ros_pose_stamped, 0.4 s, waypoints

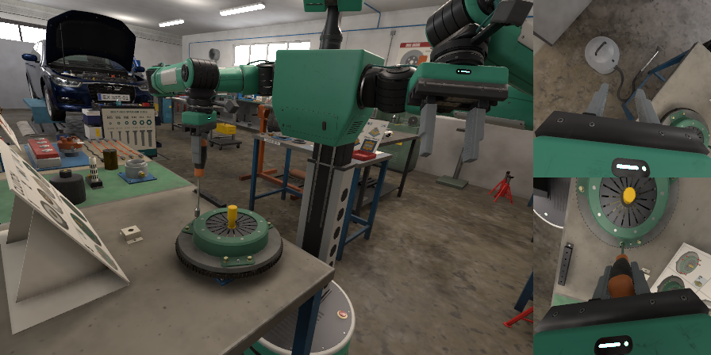R 527 -79 249, 0 0 -100, 87 48 0, 29. L 502 456 384, 43 21 -88, 42 -91 0, 45. Base. Camera 948 489 445, -74 -59 -33, -64 76 9
right_pose: {position: {x: 0.5274, y: -0.0788, z: 0.2494}, orientation: {x: 0.508, y: 0.862, z: 0.001, w: 0.001}}
right_gripper: {position: 0.0291}
left_pose: {position: {x: 0.5023, y: 0.4556, z: 0.3842}, orientation: {x: -0.946, y: -0.210, z: -0.242, w: 0.056}}
left_gripper: {position: 0.0451}
base: {forward: 0.0000, left: 0.0000, turn_left: 0.000}

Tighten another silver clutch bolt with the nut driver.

right_pose: {position: {x: 0.5250, y: -0.0829, z: 0.2495}, orientation: {x: 0.110, y: 0.994, z: -0.002, w: -0.001}}
right_gripper: {position: 0.0003}
left_pose: {position: {x: 0.5023, y: 0.4558, z: 0.3841}, orientation: {x: -0.946, y: -0.210, z: -0.242, w: 0.056}}
base: {forward: -0.0001, left: -0.0002, turn_left: 0.000}
